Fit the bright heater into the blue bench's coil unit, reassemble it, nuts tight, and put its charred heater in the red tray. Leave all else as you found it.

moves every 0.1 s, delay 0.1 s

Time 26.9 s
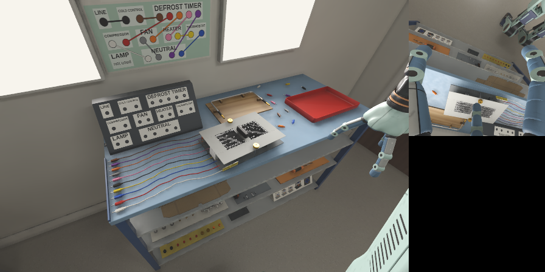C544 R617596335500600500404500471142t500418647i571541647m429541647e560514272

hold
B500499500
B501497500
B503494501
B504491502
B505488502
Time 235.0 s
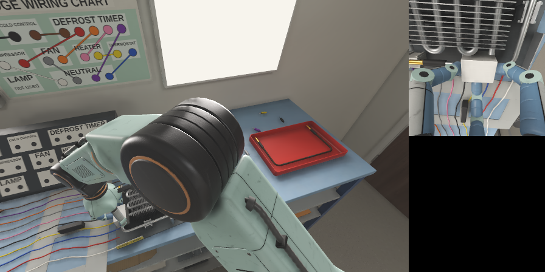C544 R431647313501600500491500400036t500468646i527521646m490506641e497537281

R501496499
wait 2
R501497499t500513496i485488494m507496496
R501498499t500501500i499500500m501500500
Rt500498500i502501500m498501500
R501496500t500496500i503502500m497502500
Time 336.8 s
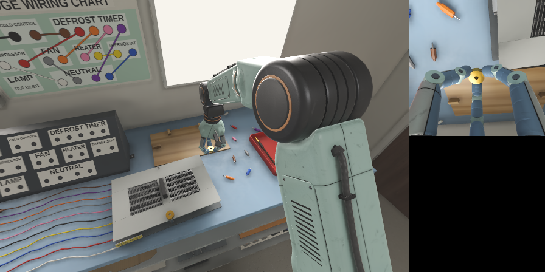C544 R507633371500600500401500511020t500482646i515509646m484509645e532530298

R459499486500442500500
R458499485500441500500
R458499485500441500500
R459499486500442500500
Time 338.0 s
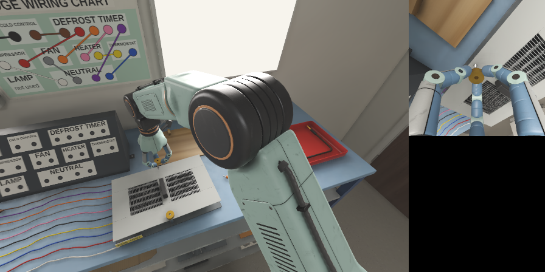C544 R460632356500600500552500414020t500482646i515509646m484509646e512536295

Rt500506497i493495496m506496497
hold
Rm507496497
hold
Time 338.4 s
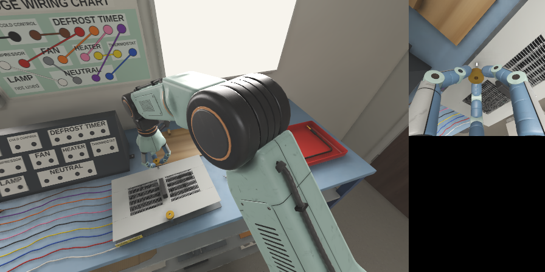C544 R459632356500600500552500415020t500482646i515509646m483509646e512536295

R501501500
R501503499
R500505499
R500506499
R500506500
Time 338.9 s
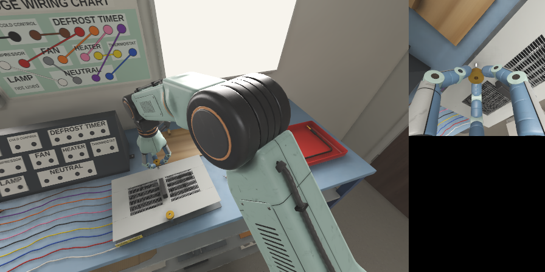C544 R460634356500600500552500415020t500482646i515509646m483509646e512537295

R500506500
R500506500i494494497
R500505500
R500505500
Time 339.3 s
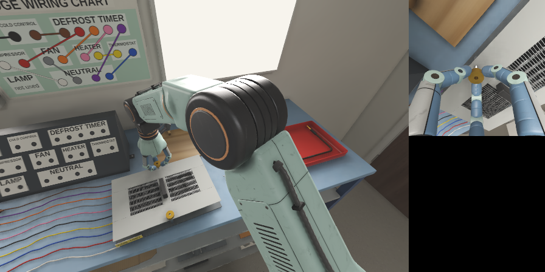C544 R460636356500600500552500415021t500482646i515509646m483509646e511538296

R500505500
R500505500
R500505500
R500505500
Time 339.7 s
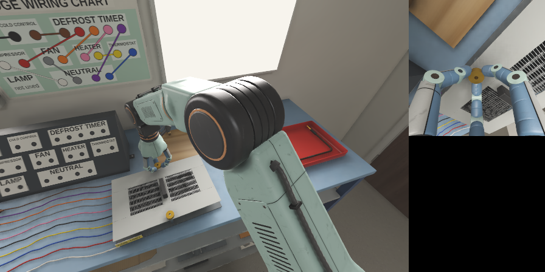C544 R460639356500600500552500415021t500482646i515508646m484509646e511538297

R500505500
R500504500
R500500500t500507497i492495496m508495496
Rt500508497i491494496
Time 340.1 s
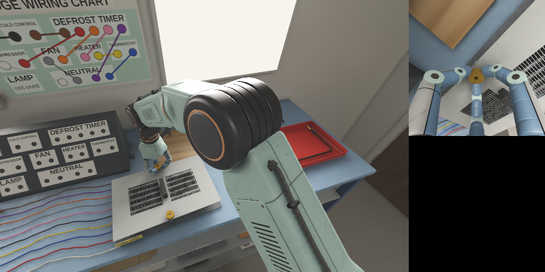C544 R460640356500600500552500415020t500482646i515508646m484509646e511539297

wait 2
Rm508494496
hold
Ri492494496m508495496
R500500500500503500500t500509496i490494495m510494495
R500500500500509500500
R501500500500519500500
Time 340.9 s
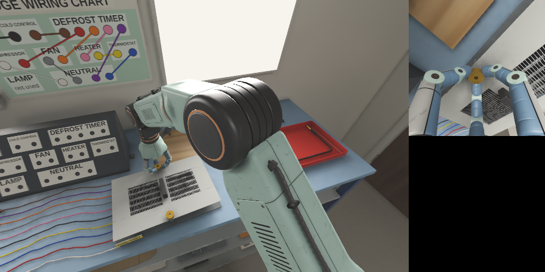C544 R460640356500600500549500413020t500482646i515508646m484509646e511539297

R501500500500528500500i490493495
R500500500499539500500
R500500500499549500500t500511495i489493494m511492494
R500500500500555500500t500512495i487492493m512491493
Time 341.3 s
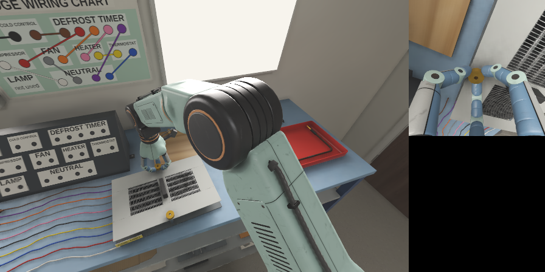C544 R460640356500600500503500400020t500482646i515508646m484509646e511539297

R500500500500558500500t500513494i485491492m514490492
R499500500500557501500i485490491
R499500500500558500500
R499500500499558500500
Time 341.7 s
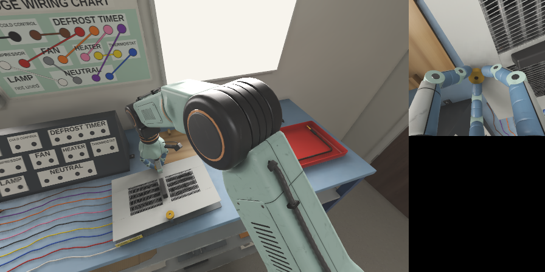C544 R459640356500600500427500432019t500483646i515508646m484509646e511539297

R499500501499558500500
R500500501500558501500
R500500501500557500500
R500500501500558500500
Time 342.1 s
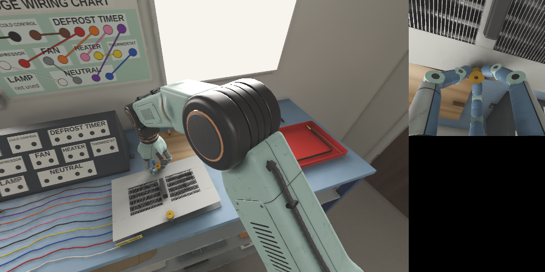C544 R459640356500600500401500511019t500482646i515508646m485509646e510539297

R500500501500558500500
R500500501500557501500
R500500501499558501500
R500500501499557500500
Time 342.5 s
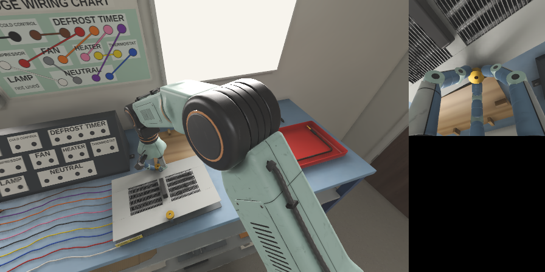C544 R459640356500600500443500582019t500482646i515508646m485509646e510539297

R500501501500558500500
R501500501500558500500i484492491m512489492
R501500501500558500500
R501501501500557500500
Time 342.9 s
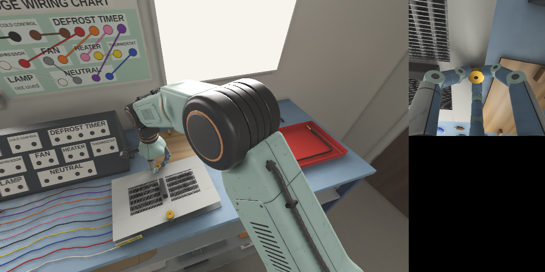C544 R459640356500600500526500597019t500482646i515508646m485509645e510539297

R501500501500557501500
R501500501500557501500i486491492
R501500500499557500500
R501500500499557500500
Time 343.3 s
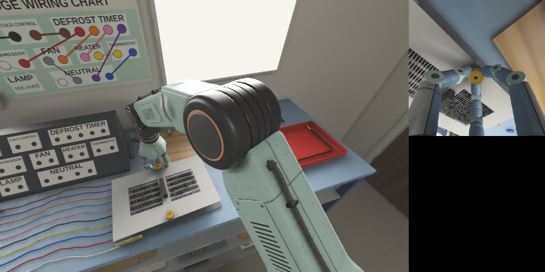C544 R459640356500600500589500545019t500482646i514508646m484508646e511539297

R501501500500558500500
R501500500500558500500
R501500500500557500500
R500500500500540500500
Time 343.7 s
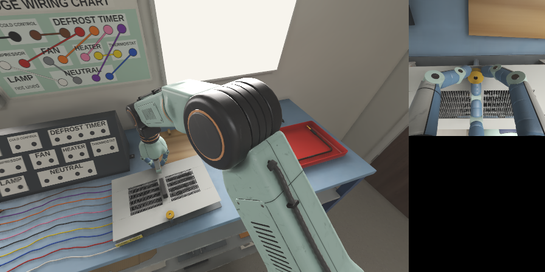C544 R460640356500600500592500461019t500482646i514508646m483508646e511539297

R500500500500517500500
Ri488491493m513491493
Rt500510495i492494495m509494495
Rt500509496i493494496m508494496
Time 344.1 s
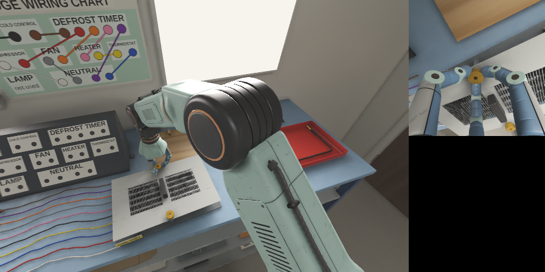C544 R460640356500600500579500439020t500482646i514508646m483508646e511539297

R500501500500498500500t500504498i497497498m504497498
R500501500500494500500t500499500i499500500m500499500
R500500500500479500500t500497500i502501500m498501500
R500500500500459500500t500497500i503501500m497502500
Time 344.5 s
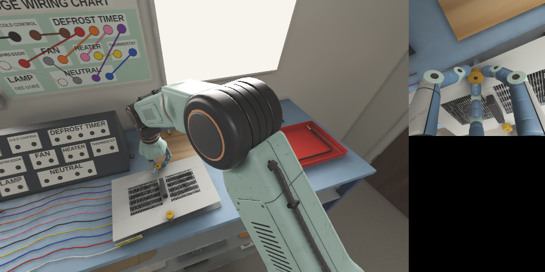C544 R460640356500600500587500451023t500480646i515509646m482508646e511539297

R499500500500447499500
R499500499500444499500t500499500m499501500
R499500499500445500500i502502500
R500500499500444500500t500499500i502502500m500501500
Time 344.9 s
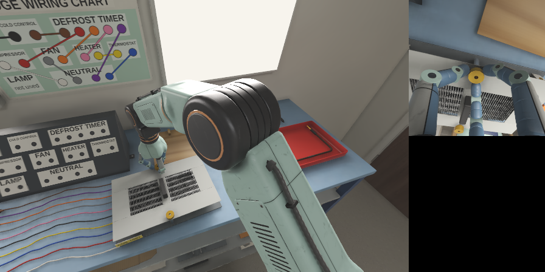C544 R459640356500600500596500529028t500478646i518510646m480510646e510539297

R500500500500444500500
R500500500500444500500
R500500500500444500500i501500500
R500500500500444500500
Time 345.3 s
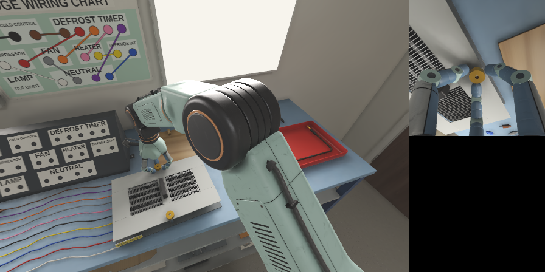C544 R459640356500600500542500591030t500477646i519512646m480511646e510539297

R500500500500445500500
R500501500500444500500
R500500500500444500500m500501500
R500500500500443500500
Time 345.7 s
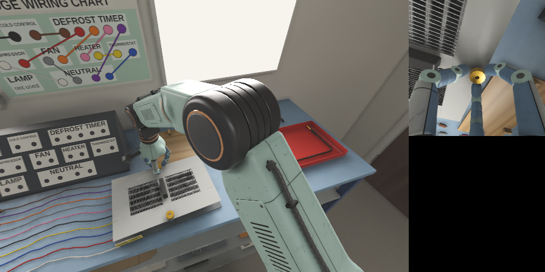C544 R459640356500600500461500592030t500477646i520511646m480511646e510539297

R500500500501443500500
R500500500501443500500
R500500500500444500500
R500500500500445500500
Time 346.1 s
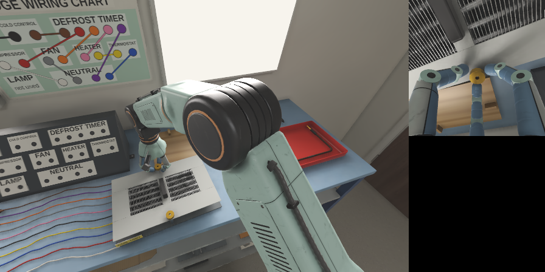C544 R459640356500600500405500532030t500477646i520511646m480512646e511539297

R500500500500444500500
R500500500500444500500
R500500500500444500500
R500500500501444500500
